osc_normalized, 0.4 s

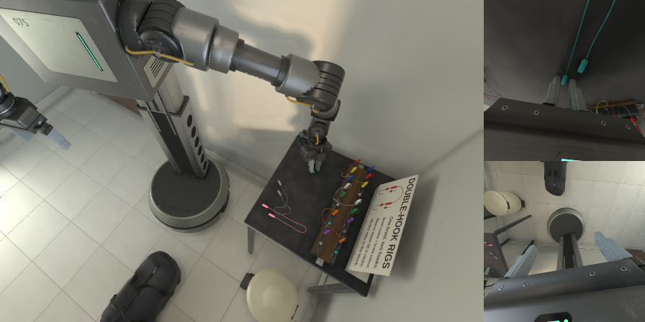R 313 -47 1188, 0 0 -100, 0 -100 0, 110. L 4 714 799, 31 17 -94, -51 86 -1, 18. Base. Camera 524 557 1689, -47 -15 -87, -25 97 -3

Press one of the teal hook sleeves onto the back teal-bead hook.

[0.000, 0.000, 0.000, 0.000, 0.000, 0.000, -1.00, 0.002, 0.000, -0.020, 0.000, 0.000, 0.000, 0.68, 0.000, 0.000, 0.000]
